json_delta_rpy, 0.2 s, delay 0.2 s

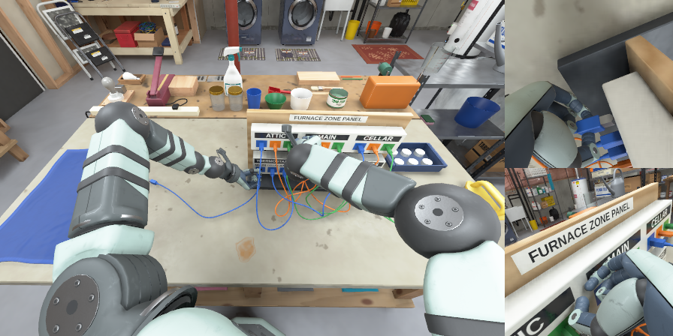R 631 176 235, 56 66 -49, 77 -64 1, 4, tips 14 27 90, 15 51 92, 5 37 62, -8 34 56. L 561 267 74, 82 -57 -7, 18 14 97, 0, tips 7 -32 89, 16 -48 92, 5 -38 52, -9 -36 47. Base. Head 31 49. Camera 119 41 677, 56 34 -75, 52 -86 0

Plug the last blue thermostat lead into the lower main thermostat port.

{"left": {"grip": 0.18, "thumb": {"thumb_x": 0.9, "thumb_y": 10.5, "thumb_z": 2.5}, "index": {"index_x": -1.3, "index_y": -9.6, "index_z": 2.1}, "middle": {"middle_x": 0.0, "middle_y": 0.1, "middle_z": 4.9}, "ring": {"ring_x": -0.1, "ring_y": 0.6, "ring_z": 2.4}}}
